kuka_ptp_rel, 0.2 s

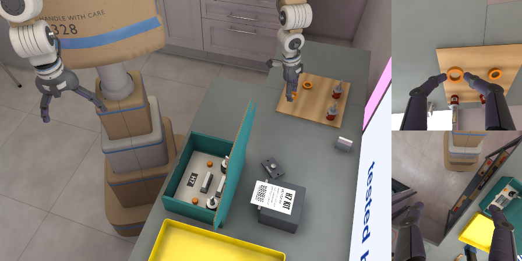R joints 118 0 -95 92 -84 28 92, 343 -51 338, 0 0 -100, 0 100 0, 126, tips 0 -74 146, 0 74 147. L joints 87 101 -124 100 -47 -14 52, 182 628 69, 10 16 -98, -83 56 0, 30, tips 0 21 146, 0 -26 147. Torso joints 613. Base. Camera 950 209 985, -60 4 -80, 17 98 -7

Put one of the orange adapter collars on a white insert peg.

R: PTP_REL {A1 0.00, A2 -0.11, A3 -0.04, A4 -0.14, A5 0.00, A6 0.02, A7 -0.05}
L: PTP_REL {A1 0.21, A2 -0.27, A3 4.46, A4 9.89, A5 -5.92, A6 -4.63, A7 4.11}
L: GRIP(15.5)
L: SET_thumb({thumb_x 0.0, thumb_y -2.5, thumb_z -1.0})
L: SET_index({index_x 0.0, index_y 4.0, index_z -1.1})
